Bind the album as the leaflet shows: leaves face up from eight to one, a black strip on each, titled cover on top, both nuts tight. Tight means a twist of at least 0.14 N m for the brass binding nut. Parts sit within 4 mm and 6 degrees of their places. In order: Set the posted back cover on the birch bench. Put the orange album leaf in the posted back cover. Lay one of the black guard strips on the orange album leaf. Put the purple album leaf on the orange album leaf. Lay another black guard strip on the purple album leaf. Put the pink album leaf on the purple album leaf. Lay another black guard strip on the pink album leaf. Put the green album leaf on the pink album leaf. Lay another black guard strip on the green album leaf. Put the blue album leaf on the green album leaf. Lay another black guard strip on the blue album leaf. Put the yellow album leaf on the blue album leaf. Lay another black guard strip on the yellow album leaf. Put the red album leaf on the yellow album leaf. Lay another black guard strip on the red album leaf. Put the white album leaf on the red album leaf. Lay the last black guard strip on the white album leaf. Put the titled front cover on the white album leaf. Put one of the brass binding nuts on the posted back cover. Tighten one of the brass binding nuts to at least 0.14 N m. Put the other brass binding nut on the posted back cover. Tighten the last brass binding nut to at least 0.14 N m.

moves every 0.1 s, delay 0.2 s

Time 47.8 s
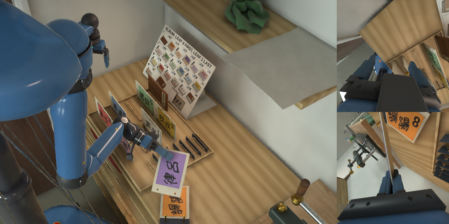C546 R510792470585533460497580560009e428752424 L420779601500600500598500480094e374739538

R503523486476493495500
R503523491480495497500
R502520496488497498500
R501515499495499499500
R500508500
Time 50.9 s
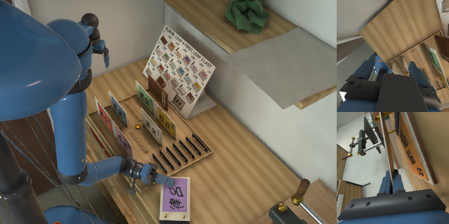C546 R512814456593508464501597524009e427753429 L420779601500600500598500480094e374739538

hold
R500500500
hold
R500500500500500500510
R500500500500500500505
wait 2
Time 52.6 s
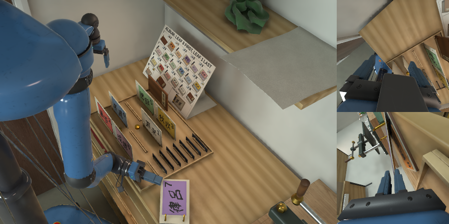C546 R498815461593511464501595531014e434753426 L420779601500600500598500480094e374739538

R478492500521514508500
R488491498522516507500
R494490497521517506500
R497490501520518505500
R498491506519519504500
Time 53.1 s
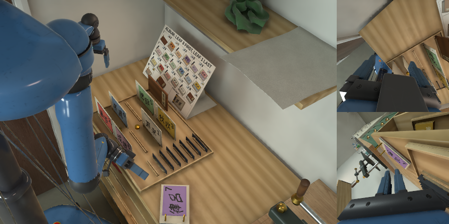C546 R485811463579539452501577564014e438752420 L420779601500600500598500480094e374739538

R500492511519519504500
R503493513519519503500
R504495516519519503500
R505498519518519503500
R506500521518520503500
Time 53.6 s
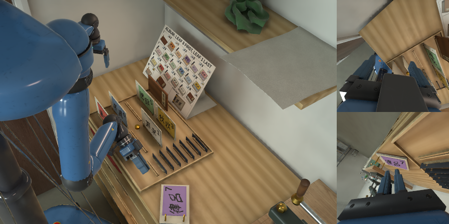C546 R485806468556564447524549584014e432752422 L420779601500600500598500480094e374739538

R507502523518520503500
R508504524518519503500
R509506524518519502500
R510508524518520502500
R511511524518521503500
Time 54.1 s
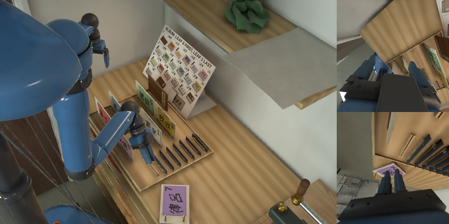C546 R489807480532584456554521581014e432755434 L420779601500600500598500480094e374739538

R512514522517520502500
R513517519515519502500
R511519512512514502500
R507520503507507500500
R503515498502503500500
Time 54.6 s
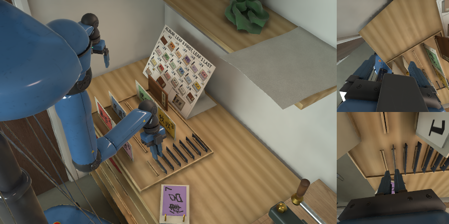C546 R496815492515596475581502558014e436756444 L420779601500600500598500480094e374739538

R501507498
R500501500
hold
hold
hold
R501506498
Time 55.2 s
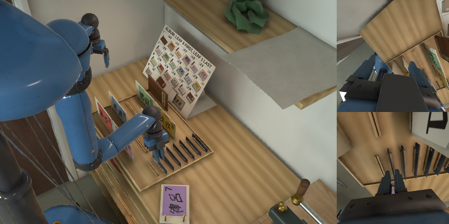C546 R497821492514597478584500555014e436756445 L420779601500600500598500480094e374739538

R502512497
R502513497501499499500
R502512497
R501508497500500500500
hold
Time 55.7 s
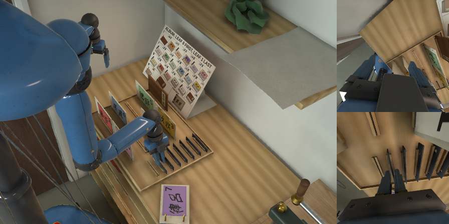C546 R498826491515597479583499555014e436756445 L420779601500600500598500480094e374739538

hold
hold
R500499500500500500486
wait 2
R500500500
hold
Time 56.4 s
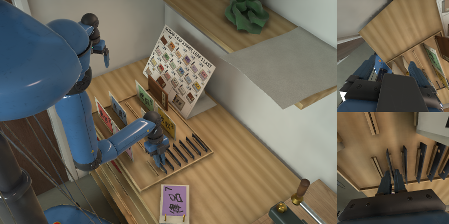C546 R498827490514597479583500555008e436756445 L420779601500600500598500480094e374739538

hold
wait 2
R500493500
R500486498499499500500
R500481490494496502500
R500479479488492504500
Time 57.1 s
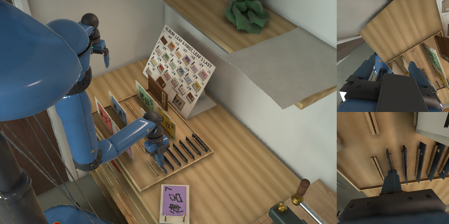C546 R498826490514597479583500555001e436756445 L420779601500600500598500480094e374739538

R502483468483488507500
R505489460480486509500
R509492456478485510500
R511493455477485510500
R513492456477486510500
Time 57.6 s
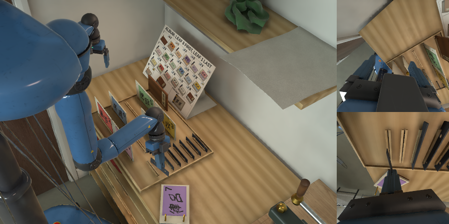C546 R499816477511590458572522566001e436756445 L420779601500600500598500480094e374739538

R514491457478486511500
R515490459478486512500
R515489460477487512500
R515490463477487512500
R515491467477487512500
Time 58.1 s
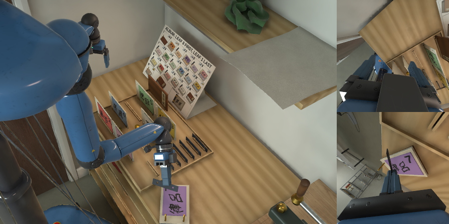C546 R506812453509568427543563564001e439756448 L420779601500600500598500480094e374739538

R513493470477487511500
R512497474477488511500
R509504480479489511500
R506510486483490510500
R503514493490494506500
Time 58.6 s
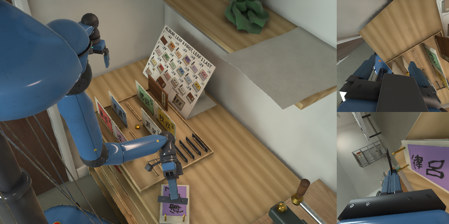C546 R513808435517535408513592537001e442755450 L420779601500600500598500480094e374739538

R501514498496497502500
R501508500
hold
hold
R499500499
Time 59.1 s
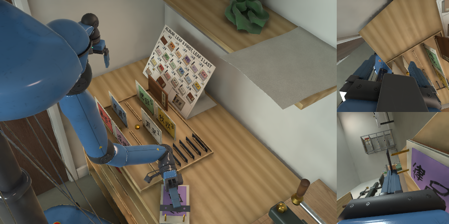C546 R515814431523520405500598521001e447755452 L420779601500600500598500480094e374739538

hold
R500500500
hold
hold
R500500494
R500500489
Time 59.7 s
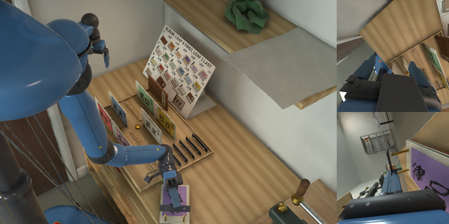C546 R515814431523520405500598521001e447755452 L420779601500600500598500480094e374739538

R499501488
R499502490
R500503494
R500503497
R500502499
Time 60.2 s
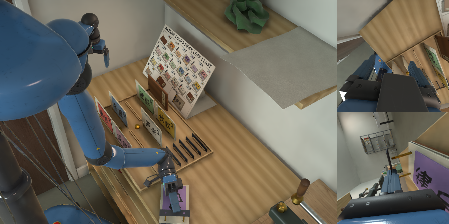C546 R515815426523520405500598521001e445755451 L420779600500600500598500480094e374739538

R500502500
R500502501
R500502501
R500502500
R500502500
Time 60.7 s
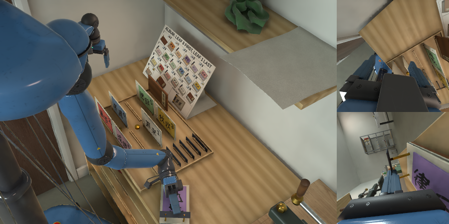C546 R515816426523520405501598521001e446755451 L420779601500600500598500480094e374739538

R500502500
hold
hold
hold
R499504499504501501500
R499509499508501501500
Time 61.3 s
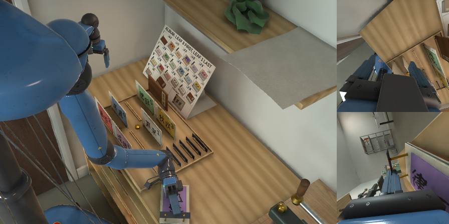C546 R515817426523520405501598521001e447755452 L420779601500600500598500480094e374739538

R500510500509500500500
R500509500508500499500
R500505500505500500500
R500502500502500500500
hold
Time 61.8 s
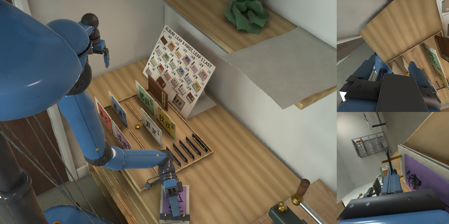C546 R515821425522532408501594533001e444755450 L420779601500600500598500480094e374739538

hold
R500499500500500500519
hold
R499500500
hold
hold
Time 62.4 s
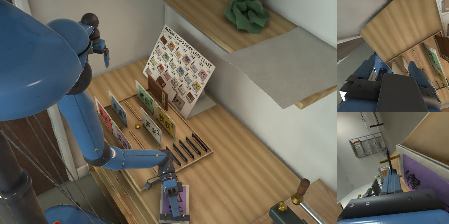C546 R515822425523534409501594535001e444755450 L420779601500600500598500480094e374739538

hold
R500499501
R498496509
R494493519502501499500
R490492527509506496500
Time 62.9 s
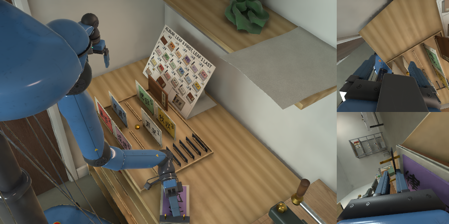C546 R515822426522534409501594535020e444755450 L420779601500600500598500480094e374739538

R487492532517512493500
R483493535521514492500
R480495535523515492500
R476497535524515493500
R474497536525514493500
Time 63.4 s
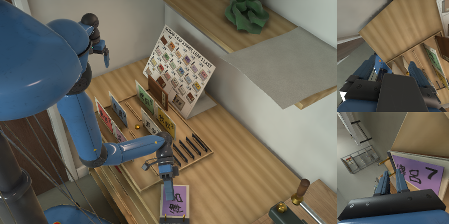C546 R508818443512555417518581556020e441756449 L420779601500600500598500480094e374739538

R471496537525514493500
R470494538525514494500
R469490539525515495500
R469486540525516496500
R468480541524516497500
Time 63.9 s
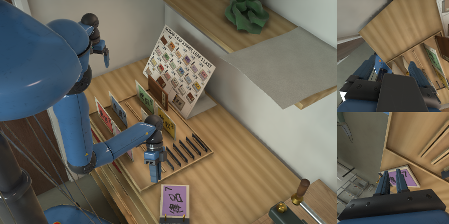C546 R492815464504586449545544578020e432755442 L420779601500600500598500480094e374739538

R468475541524517498500
R468469540524518500500
R468467537523518502500
R470471534521518505500
R475480531519516506500
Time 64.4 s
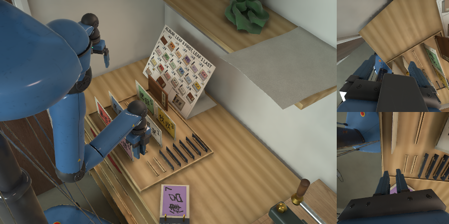C546 R475801486499600492570507571020e425753432 L420779601500600500598500480094e374739538

R485497522513511504500
R493511512506506503500
R497510505
R499504502
hold
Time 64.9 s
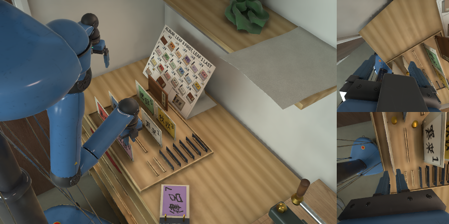C546 R466798498493599516583497555020e422752426 L420779601500600500598500480094e374739538

hold
hold
R500508501
R499518503
R498525504
R498528505
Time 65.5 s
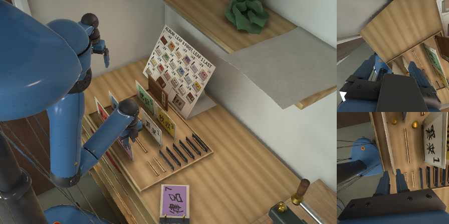C546 R465800499493598516583497555020e422752426 L420779601500600500598500480094e374739538

R499526504
R499521503
R499511502
R499503500
hold
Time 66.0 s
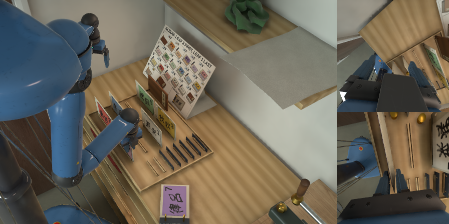C546 R465814501493598516583497555020e424752426 L420779601500600500598500480094e374739538

hold
hold
hold
R500500500501500500480
hold
hold
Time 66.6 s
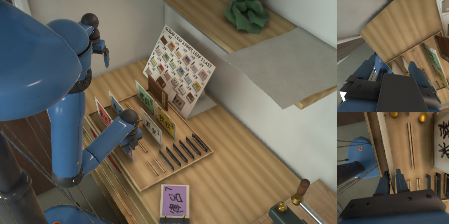C546 R464815501493598516583497555020e424752426 L420779601500600500598500480094e374739538

R500499500
hold
hold
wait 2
R500493500
R501484500500500499500
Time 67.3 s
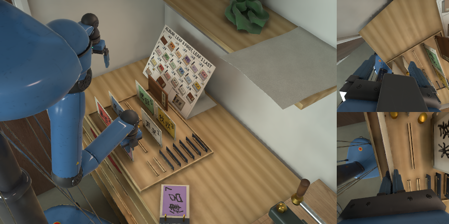C546 R464815501493598517583497555009e423752426 L420779601500600500598500480094e374739538

R502472497498498498500
R505463493496495496500
R512467486492489492500
R519477478487483488500
R524485474484482486500
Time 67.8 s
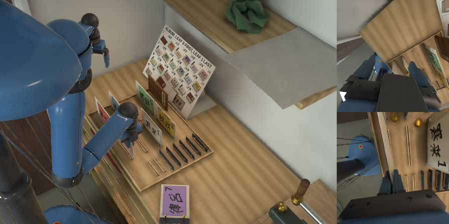C546 R466803500496599514581496558009e424752426 L420779601500600500598500480094e374739538

R527488474483482485500
R529489475483482486500
R529489475482482487500
R529489476480483487500
R528489478480483487500
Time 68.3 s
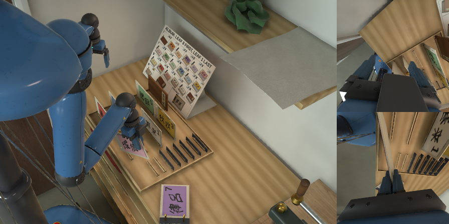C546 R479794487520597488556499583009e426753427 L420779601500600500598500480094e374739538

R527489480479483489500
R527490481478484489500
R525492482478485489500
R523494484478485490500
R522498486477485491500
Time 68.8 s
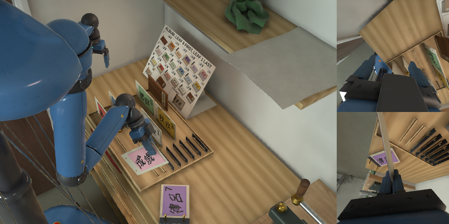C546 R494788475548580464530524592009e427753427 L420779601500600500598500480094e374739538

R521501488477485491500
R519503490477484491500
R517506491477484491500
R515508493477485492500
R514510495477485492500
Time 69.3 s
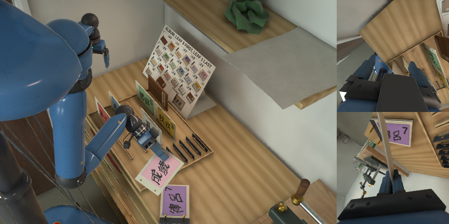C546 R506787467572551453512558581009e426752425 L420779601500600500598500480094e374739538

R511512495477484492500
R508515496477484493500
R505518497477484494500
R501521498477484495500
R498525498479486497500
